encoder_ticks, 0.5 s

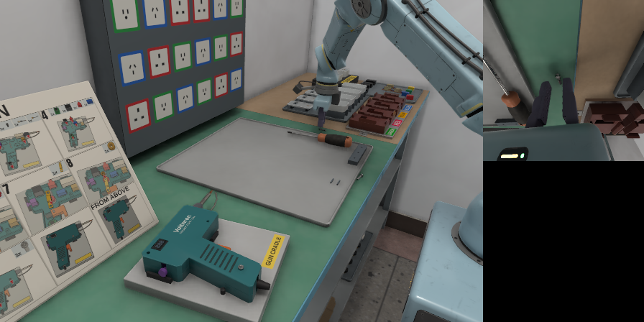R joints 13 50 -34 88 17 61 93, 539 -321 31, 0 0 -100, 20 -98 0, 20. Torso joints 411. Base. Camera 200 674 414, 48 -75 -46, -84 -55 1
2200,2618,1661,3054,2244,2738,3110,20,411,0,0,2048

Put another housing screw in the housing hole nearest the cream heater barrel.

2192,2631,1663,3057,2254,2721,3119,16,411,0,0,2048
